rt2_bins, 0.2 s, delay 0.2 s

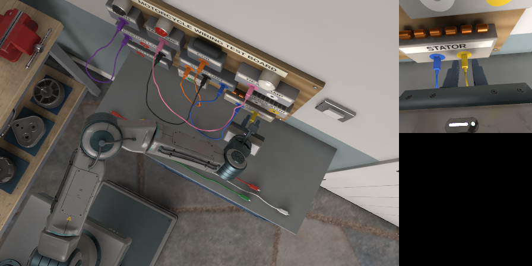R 677 -306 129, 75 -3 -66, -3 -100 2, 23. Base. Camera 398 -256 1335, 14 7 -99, 45 -89 0

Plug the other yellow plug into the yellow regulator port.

0 95 129 129 128 129 155 201 128 128 128
